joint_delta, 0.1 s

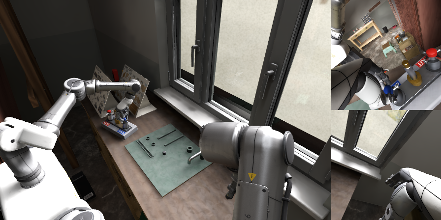R joints 85 109 -45 102 -89 98 -137, 454 -481 1224, 0 1 -100, 88 -48 0, 104, tips 9 -10 133, 25 112 135, 7 113 135, -11 113 131. L joints 88 62 -90 77 123 -111 -147, 604 404 911, 0 0 -100, 100 1 0, 18, tips 16 -33 134, 26 -67 135, 6 -67 135, -11 -45 62. Torso joints 621. Base. Camera 101 -566 1690, 55 61 -57, 71 -70 -5

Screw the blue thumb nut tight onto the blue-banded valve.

L501499500498499498499485t499495499i499504499m501504499r500500500 B500500500
